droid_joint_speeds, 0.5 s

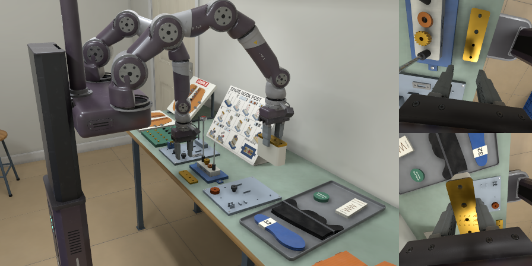R joints 18 45 17 79 1 39 -109, 506 -335 259, 0 1 -100, -100 -1 0, 39. L joints -24 49 47 81 -1 2 115, 358 55 80, 0 0 -100, -100 0 0, 46. Torso joints 916. Base. Camera -273 -1250 742, 44 82 -36, 88 -47 1

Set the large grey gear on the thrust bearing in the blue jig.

[0.00, 0.00, 0.00, 0.00, 0.00, 0.00, 0.00, 1.00, 0.66, 0.17, -0.29, 0.21, -0.71, -0.08, -0.91, 0.51, 0.000, 0.000, 0.000, 0.000]
